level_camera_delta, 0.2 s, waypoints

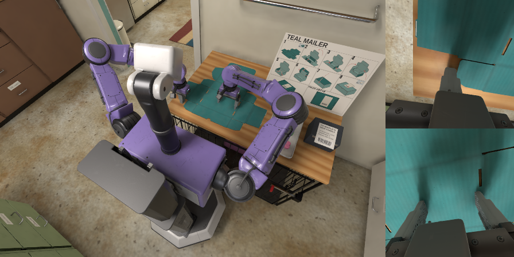R 143 783 647, 0 100 1, 86 0 -51, 91. L -110 774 674, 0 100 1, 86 1 -50, 0. Base. Camera 798, -6 85 53, 100 7 0

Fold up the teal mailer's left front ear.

R500511499499500501501 L501501503500500500500 B500500500
